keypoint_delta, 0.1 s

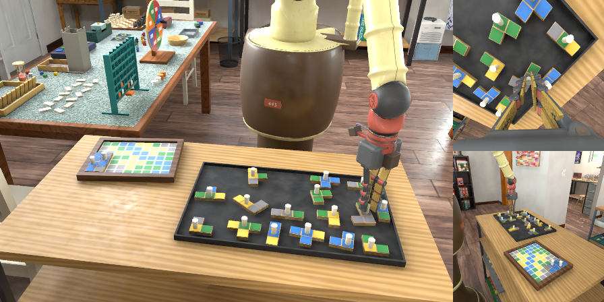R 352 622 804, 0 100 0, 86 0 51, 12. Camera 668, 0 51 86, 100 0 0

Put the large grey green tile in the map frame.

R500482499511500506491501495
